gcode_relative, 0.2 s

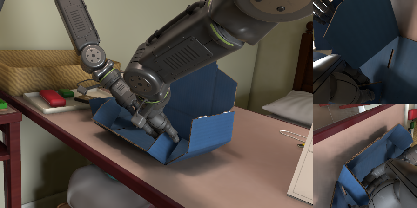R 445 -121 867, 67 -22 -71, -1 95 -31, 28, tips 13 19 105, 18 60 106, 3 60 105, -10 60 103, -23 62 92. L 527 109 831, 64 2 -76, 4 100 5, 0, tips 13 -35 105, 18 -46 105, 3 -45 105, -11 -43 102, -23 -42 92. Base. Camera -1 -614 1124, 61 74 -27, 79 -61 10

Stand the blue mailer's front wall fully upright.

T1 G91 G1 X0.0 Y0.0 Z0.0 A0.0 B0.0 C0.0 S18.5
T1 M100 (index) 0.0 -1.1 0.1
T1 M100 (middle) 0.0 -1.0 0.1
T1 M100 (ring) 0.0 -1.2 0.1
